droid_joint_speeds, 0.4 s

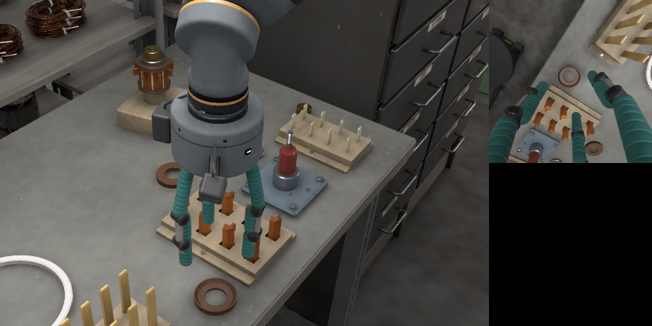R joints -47 11 52 77 -16 58 38, 537 376 124, 1 0 -100, 31 95 1, 74. Torso joints 815. Camera 247 849 689, 37 -69 -62, -86 -50 4

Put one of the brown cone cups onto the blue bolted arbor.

[0.02, -0.03, 0.00, 0.00, 0.00, -0.01, 0.01, 0.42, -0.097]
